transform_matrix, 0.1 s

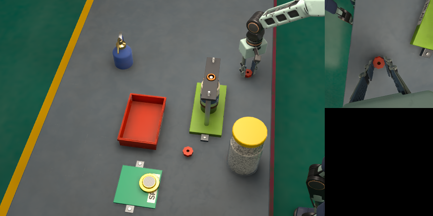R 508 -282 29, 0 1 -100, 79 61 1, 34. Camera 444 967 1416, 21 -56 -80, -95 -30 -4
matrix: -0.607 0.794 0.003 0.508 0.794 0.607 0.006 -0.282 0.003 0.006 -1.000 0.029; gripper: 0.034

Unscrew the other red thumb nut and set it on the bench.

matrix: -0.604 0.797 -0.002 0.508 0.797 0.604 0.008 -0.281 0.008 0.003 -1.000 0.028; gripper: 0.000
